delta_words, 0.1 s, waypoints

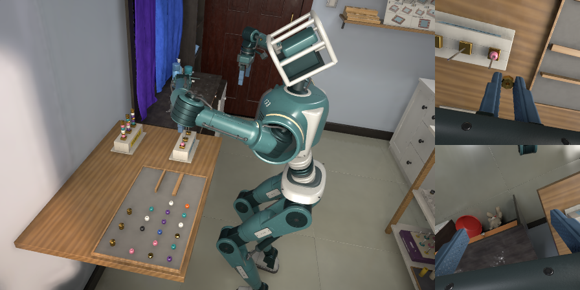R 187 583 1436, 0 100 0, -34 0 -94, 110. L -86 708 1129, 1 100 -1, -16 -1 -99, 17. Base. Camera 883, 6 57 82, 100 -10 0

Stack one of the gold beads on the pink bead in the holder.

R near 1 tipaway 0 L right 6 up 2 away 26 tipaway 1 close 5 B500500500
